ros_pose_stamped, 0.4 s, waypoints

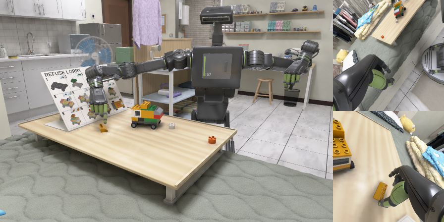R 505 -532 174, -1 0 -100, 88 48 -1, 54, tips 15 -1 124, 15 94 126, 6 44 74, -10 40 66, -21 39 59. L 236 358 287, -1 1 -100, -65 76 1, 8, tips 15 -31 125, 15 -63 125, 6 -44 75, -10 -40 66, -22 -39 59. Base. Camera 1512 -102 529, -95 -13 -29, -13 99 0
right_pose: {position: {x: 0.5045, y: -0.5318, z: 0.1743}, orientation: {x: -0.508, y: -0.861, z: 0.003, w: 0.006}}
right_gripper: {position: 0.0544}
right_thumb: {thumb_x: 0.0152, thumb_y: -0.0005, thumb_z: 0.1245}
right_index: {index_x: 0.0152, index_y: 0.0940, index_z: 0.1255}
right_middle: {middle_x: 0.0061, middle_y: 0.0437, middle_z: 0.0743}
right_ring: {ring_x: -0.0097, ring_y: 0.0401, ring_z: 0.0663}
right_little: {little_x: -0.0215, little_y: 0.0390, little_z: 0.0594}
left_pose: {position: {x: 0.2357, y: 0.3577, z: 0.2869}, orientation: {x: 0.347, y: -0.938, z: -0.005, w: 0.005}}
left_gripper: {position: 0.0079}
left_thumb: {thumb_x: 0.0151, thumb_y: -0.0305, thumb_z: 0.1248}
left_index: {index_x: 0.0152, index_y: -0.0633, index_z: 0.1255}
left_middle: {middle_x: 0.0064, middle_y: -0.0436, middle_z: 0.0745}
left_ring: {ring_x: -0.0099, ring_y: -0.0402, ring_z: 0.0660}
left_little: {little_x: -0.0217, little_y: -0.0394, little_z: 0.0591}
base: {forward: 0.0000, left: 0.0000, turn_left: 0.000}

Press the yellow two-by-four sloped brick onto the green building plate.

right_pose: {position: {x: 0.5021, y: -0.5412, z: 0.1281}, orientation: {x: -0.508, y: -0.861, z: -0.001, w: 0.003}}
right_gripper: {position: 0.0539}
right_thumb: {thumb_x: 0.0154, thumb_y: -0.0003, thumb_z: 0.1241}
right_index: {index_x: 0.0155, index_y: 0.0939, index_z: 0.1249}
right_middle: {middle_x: 0.0061, middle_y: 0.0437, middle_z: 0.0747}
right_ring: {ring_x: -0.0098, ring_y: 0.0402, ring_z: 0.0664}
right_little: {little_x: -0.0213, little_y: 0.0390, little_z: 0.0594}
left_pose: {position: {x: 0.2356, y: 0.3578, z: 0.2868}, orientation: {x: 0.347, y: -0.938, z: -0.004, w: 0.004}}
left_gripper: {position: 0.0078}
left_thumb: {thumb_x: 0.0148, thumb_y: -0.0302, thumb_z: 0.1247}
left_index: {index_x: 0.0156, index_y: -0.0626, index_z: 0.1253}
left_middle: {middle_x: 0.0064, middle_y: -0.0436, middle_z: 0.0746}
left_ring: {ring_x: -0.0099, ring_y: -0.0402, ring_z: 0.0661}
left_little: {little_x: -0.0212, little_y: -0.0392, little_z: 0.0583}
